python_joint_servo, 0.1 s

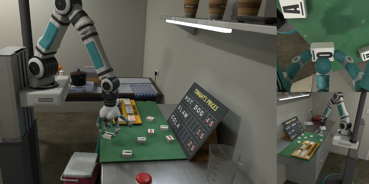R joints 31 23 129 0 28 56, 399 -208 81, 0 0 -100, 6 -100 0, 95, tips 0 -119 127, 112 -36 129, 17 21 147, 13 -17 93, -27 -9 147. Torso joints 806. Base. Camera 365 -1251 653, 15 93 -32, 99 -14 5
arm.servo_j([0.548, 0.403, 2.255, -0.009, 0.483, 0.971])
arm.gripper.move(0.095)
arm.move_thumb(0.000, -0.119, 0.127)
arm.move_index(0.112, -0.036, 0.129)
arm.move_middle(0.017, 0.021, 0.147)
arm.move_ring(0.013, -0.017, 0.093)
arm.move_little(-0.027, -0.009, 0.147)
torso.move(0.806)
base.move(0.000, 0.000, 0.000)

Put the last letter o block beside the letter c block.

arm.servo_j([0.393, 0.351, 2.345, -0.001, 0.444, 1.050])
arm.gripper.move(0.080)
arm.move_thumb(0.000, -0.118, 0.127)
arm.move_index(0.112, -0.036, 0.130)
arm.move_middle(0.007, 0.014, 0.141)
arm.move_ring(0.013, -0.016, 0.093)
arm.move_little(-0.016, -0.002, 0.142)
